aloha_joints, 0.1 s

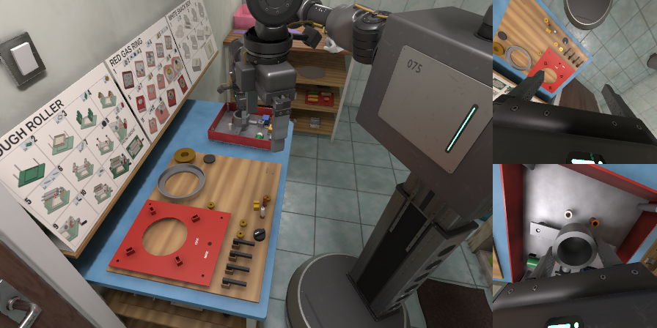R joints 73 89 -110 88 -53 1 -85, 290 -672 72, 0 0 -100, -8 -100 0, 72. L joints 143 -9 -118 88 -52 53 -167, 455 -48 487, 0 0 -100, 0 100 0, 110. Torso joints 853. Base. Camera 621 331 779, -24 -69 -69, -94 33 0
[2.493, -0.158, -2.061, 1.544, -0.905, 0.923, -2.919, 1.00, 1.271, 1.546, -1.913, 1.540, -0.928, 0.010, -1.488, 0.65, 0.853, 0.000, 0.000, 0.000]

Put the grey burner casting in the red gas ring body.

[2.493, -0.157, -2.061, 1.544, -0.905, 0.923, -2.919, 1.00, 1.254, 1.533, -1.922, 1.528, -0.903, 0.014, -1.485, 0.56, 0.853, 0.000, 0.000, 0.000]
